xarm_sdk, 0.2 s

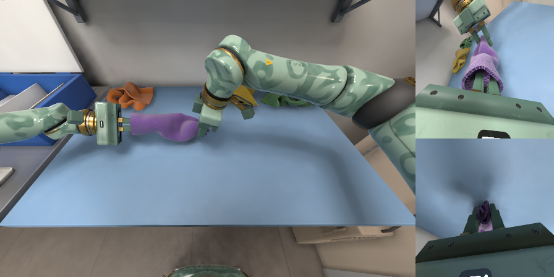R 538 17 856, 13 27 -95, -99 13 -10, 24. L 533 177 876, 18 -95 -26, -63 9 -77, 6. Base. Head 0 50. Camera 241 0 1166, 64 0 -77, 0 -100 0
right.set_servo_cartesian([538.2, 16.5, 855.6, -174.2, 16.6, -95.7])
right.set_gripper_position(185)
left.set_servo_cartesian([533.2, 176.9, 875.7, -108.4, -35.7, -158.4])
left.set_gripper_position(44)
base.move(0.0, 0.0, 0.0)
head.move(0.0, 50.0)

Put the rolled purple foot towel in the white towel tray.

right.set_servo_cartesian([541.6, 5.3, 863.1, -172.6, 15.7, -93.6])
right.set_gripper_position(172)
left.set_servo_cartesian([533.2, 176.8, 875.7, -108.6, -35.7, -158.4])
left.set_gripper_position(33)
base.move(-0.1, 0.0, 0.0)
